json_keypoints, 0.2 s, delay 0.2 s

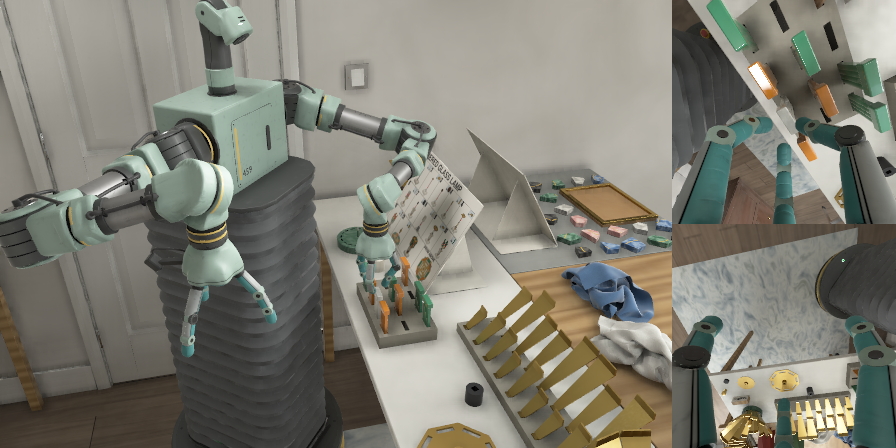R 333 -451 372, 0 0 -100, 0 100 0, 142, tips 0 -82 147, 71 41 147, -71 41 147. L 380 61 135, 0 0 -100, 77 64 0, 31, tips 0 24 147, 20 -12 147, -20 -11 146. Base. Camera 871 -1027 969, -42 77 -49, 88 47 -3
{"right": {"points": [332.4, -450.7, 492.3, 332.7, -531.8, 372.3, 333.2, -369.7, 372.3], "thumb": [0.0, -81.8, 146.7], "index": [70.8, 40.8, 146.7], "middle": [-70.7, 40.8, 146.7]}, "left": {"points": [379.9, 60.9, 254.9, 399.1, 77.6, 135.0, 360.2, 45.3, 134.9], "thumb": [0.0, 23.6, 146.6], "index": [20.5, -11.7, 146.5], "middle": [-19.7, -11.2, 146.2]}, "base": [0.0, 0.0, 0.000]}

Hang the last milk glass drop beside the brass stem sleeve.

{"right": {"points": [332.7, -450.9, 492.2, 332.8, -531.9, 372.2, 333.3, -369.8, 372.3], "index": [70.7, 40.8, 146.8]}, "left": {"points": [379.5, 60.9, 225.2, 394.4, 73.8, 105.3, 364.5, 48.9, 105.2], "thumb": [0.0, 20.1, 146.7], "index": [13.7, -7.3, 146.6], "middle": [-14.8, -8.7, 146.3]}, "base": [0.1, -0.1, 0.000]}
